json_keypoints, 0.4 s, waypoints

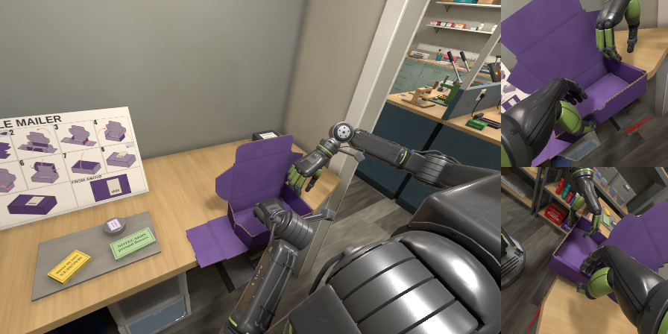R 469 -42 952, 0 5 -100, -12 99 5, 26, tips 15 26 124, 21 67 125, 4 67 125, -12 68 121, -28 70 109. L 392 110 926, 23 -19 -95, -97 6 -25, 49, tips 15 -15 125, 21 -79 125, 4 -79 125, -13 -80 122, -27 -82 109. Base. Camera 8 404 1454, 73 -37 -58, -39 -91 10
{"right": {"points": [469.3, -48.6, 1072.0, 471.6, -65.0, 951.0, 466.3, -19.9, 953.3], "thumb": [15.3, 26.4, 124.4], "index": [20.6, 66.9, 125.3], "middle": [3.8, 66.9, 125.2], "ring": [-12.4, 67.8, 121.3], "little": [-27.7, 70.0, 108.7]}, "left": {"points": [364.2, 132.9, 1040.2, 358.6, 112.1, 917.2, 425.8, 108.0, 934.4], "thumb": [15.0, -14.5, 124.7], "index": [21.0, -79.1, 125.5], "middle": [4.1, -78.9, 125.5], "ring": [-12.5, -79.9, 121.7], "little": [-27.1, -81.6, 109.4]}, "base": [0.0, 0.0, 0.000]}

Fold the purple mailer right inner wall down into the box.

{"right": {"points": [470.0, -51.3, 1063.7, 472.3, -67.5, 942.7, 467.0, -22.7, 945.0], "thumb": [15.2, 26.5, 124.4], "index": [20.6, 67.0, 125.3], "middle": [3.8, 66.5, 125.0], "ring": [-12.3, 67.9, 121.2], "little": [-27.9, 70.0, 108.7]}, "left": {"points": [368.4, 132.8, 1040.2, 362.8, 112.0, 917.1, 429.9, 107.9, 934.4], "thumb": [15.0, -14.3, 124.7], "middle": [4.1, -78.2, 125.0], "ring": [-12.5, -79.7, 121.7], "little": [-27.8, -81.8, 110.1]}, "base": [-0.1, -0.1, 0.000]}
